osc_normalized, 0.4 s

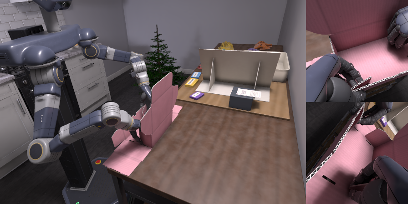R 454 -237 18, 19 -7 -98, 43 90 2, 0, tips 15 38 124, 20 51 125, 4 51 123, -13 50 121, -27 51 109. L 433 -52 52, -33 -36 -87, -92 35 21, 11, tips 15 -32 125, 21 -59 125, 4 -58 125, -13 -57 122, -28 -55 109. Base. Camera 640 -878 587, -16 86 -49, 99 14 -8

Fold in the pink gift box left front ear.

[0.000, 0.000, 0.000, 0.000, 0.000, 0.000, 1.00, 0.000, 0.000, 0.000, 0.000, 0.000, 0.000, 0.000, 0.000, 0.000, 0.000, 0.000, 0.000, 0.000, 0.000, 0.000, 0.073, 0.070, -0.011, 0.000, 0.000, 0.000, 0.12, 0.001, 0.118, -0.010, 0.000, -0.122, 0.001, 0.000, -0.101, 0.000, 0.000, -0.118, -0.006, 0.000, -0.107, 0.006, 0.000, 0.000, 0.000]
